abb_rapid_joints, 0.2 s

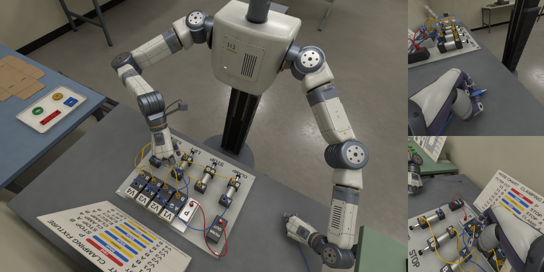R joints 63 38 -63 108 67 -64 40, 533 -33 217, -17 29 -94, 86 50 0, 20, tips 14 22 124, 15 71 125, 6 43 74, -10 41 66, -21 39 59. L joints 51 48 -69 36 112 -101 -100, 427 455 -9, -49 -1 -87, 1 100 -2, 2, tips 18 -33 107, 19 -56 108, 7 -45 63, -10 -42 56, -22 -41 51. Torso joints 764. Base. Camera 814 211 897, -51 -26 -82, -50 87 3
T_ROB_R: MoveAbsJ [63.4,38.5,-63.4,108.1,66.7,-63.7,39.8], vmax, fine, tool0;
T_ROB_R: g_MoveTo 19.9;
T_ROB_R: Set_thumb [14.4,22.1,124.5];
T_ROB_R: Set_index [15.3,70.9,125.4];
T_ROB_R: Set_middle [6.4,43.2,74.1];
T_ROB_R: Set_ring [-9.6,40.5,65.6];
T_ROB_R: Set_little [-21.5,39.4,59.4];
T_ROB_L: MoveAbsJ [51.4,48.2,-69.1,35.8,112.3,-101.3,-100.1], vmax, fine, tool0;
T_ROB_L: g_MoveTo 1.9;
T_ROB_L: Set_thumb [18.5,-33.4,106.9];
T_ROB_L: Set_index [18.5,-55.9,108.1];
T_ROB_L: Set_middle [6.7,-44.7,63.0];
T_ROB_L: Set_ring [-10.2,-41.6,56.4];
T_ROB_L: Set_little [-21.7,-41.0,51.3];
Set_torso [764.1];
Set_base [0.0,0.0,0.0];

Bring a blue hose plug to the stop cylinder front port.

T_ROB_R: g_MoveTo 20.0;
T_ROB_R: Set_thumb [14.5,22.0,124.5];
T_ROB_R: Set_index [14.9,71.5,125.3];
T_ROB_R: Set_middle [6.6,43.2,73.3];
T_ROB_R: Set_ring [-9.6,40.6,65.7];
T_ROB_R: Set_little [-20.7,39.3,59.1];
T_ROB_L: MoveAbsJ [53.2,51.9,-72.3,42.0,115.8,-100.2,-98.0], vmax, fine, tool0;
T_ROB_L: g_MoveTo 0.0;
T_ROB_L: Set_thumb [19.5,-48.4,95.9];
T_ROB_L: Set_index [22.5,-36.9,95.1];
T_ROB_L: Set_middle [6.7,-45.7,62.0];
T_ROB_L: Set_ring [-10.5,-41.9,56.2];
T_ROB_L: Set_little [-21.5,-41.5,50.6];
Set_base [0.0,0.1,0.0];
